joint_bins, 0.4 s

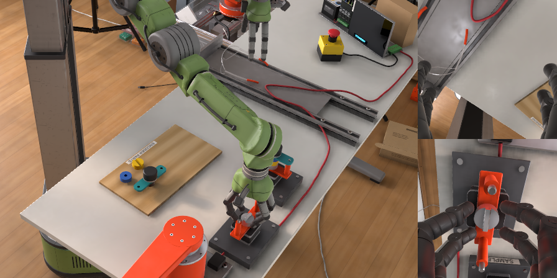R joints 54 32 19 32 149 100 -53, 398 -640 92, 0 -1 -100, -85 53 0, 29, tips 18 -23 147, 18 23 146, -18 22 146, -18 -22 146. L joints -35 9 51 48 127 139 -108, 483 -89 227, 0 0 -100, 0 -100 0, 126, tips 18 74 147, 18 -74 147, -18 -74 147, -18 74 147. Torso joints 839. Base. Camera 135 -1581 1207, 12 73 -67, 99 -10 7

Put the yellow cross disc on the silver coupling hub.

131 47 204 181 92 199 103 80 128 126 128 128 130 128 128 130 128 128 126 128 128 128 128 128 128 128 128 255 128 128 128 128 128 128 128 128 128 128 128 128 128 128 128 128
